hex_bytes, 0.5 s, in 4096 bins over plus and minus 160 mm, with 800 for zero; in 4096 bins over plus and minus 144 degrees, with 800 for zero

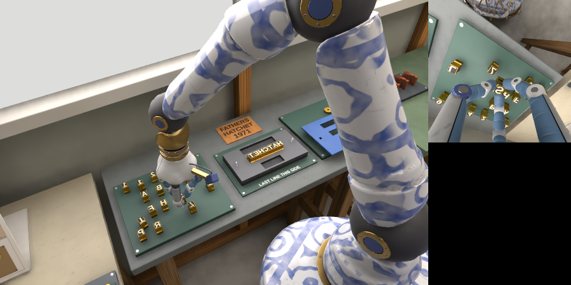R -119 600 442, -5 100 -2, -87 -6 -49, 15, tips 0 -14 146, 14 7 147, -15 8 147. Base. Camera 665, -4 69 72, 100 6 0

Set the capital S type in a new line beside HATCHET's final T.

66B3217A98017D780CFF8800800800800800800800800800800800800
